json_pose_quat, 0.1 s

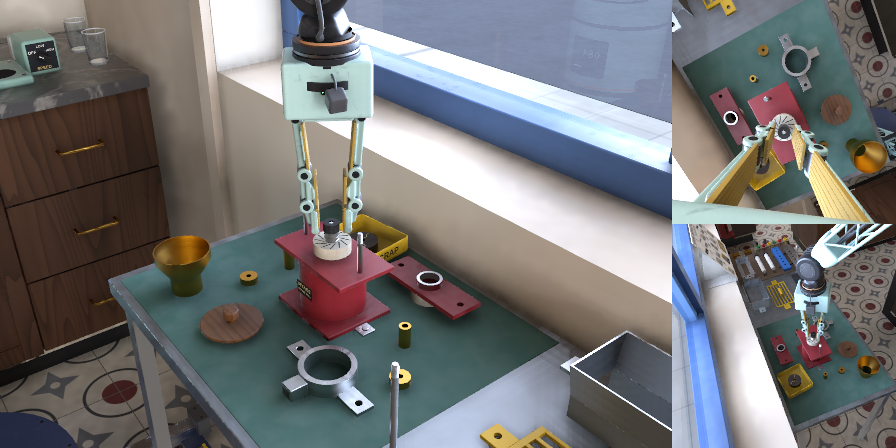R 589 -584 166, 0 0 -100, -83 55 0, 34. Base. Camera 68 -1357 677, 49 72 -49, 82 -57 -2
{"arm": {"position": [0.589, -0.584, 0.166], "rotation": [0.000, -0.473, 0.881, 0.000], "gripper": 0.034}, "base": [0.000, 0.000, 0.000]}

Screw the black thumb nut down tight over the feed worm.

{"arm": {"rotation": [0.000, -0.598, 0.801, 0.000], "gripper": 0.000}}
